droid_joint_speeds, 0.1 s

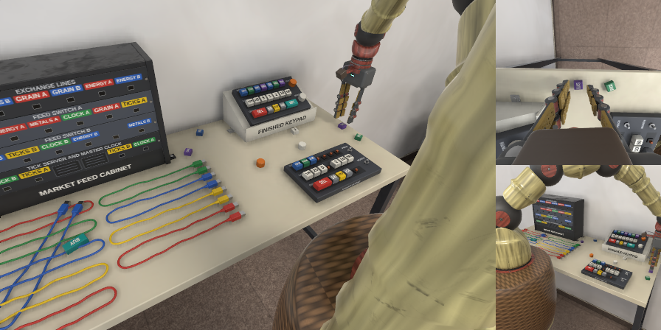R joints 27 48 25 58 0 49 45, 691 -330 54, 0 1 -100, -95 -30 0, 36. Torso joints 303. Base. Camera -57 274 570, 72 -24 -65, -29 -96 3

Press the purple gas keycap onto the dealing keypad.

[-0.01, 0.01, 0.00, -0.01, 0.00, 0.00, 0.01, 0.72, 0.000, 0.000, 0.000, 0.00]
